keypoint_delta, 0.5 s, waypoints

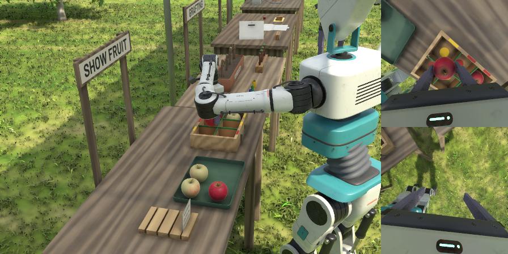R 624 600 1928, 0 100 0, 82 0 57, 128. L 58 810 1686, 1 100 -1, -52 2 86, 68. Base. Camera 926, -2 45 89, 100 4 0

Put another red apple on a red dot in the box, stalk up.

R501500500499500501499500500 L495502569503498496495500509 B501500500
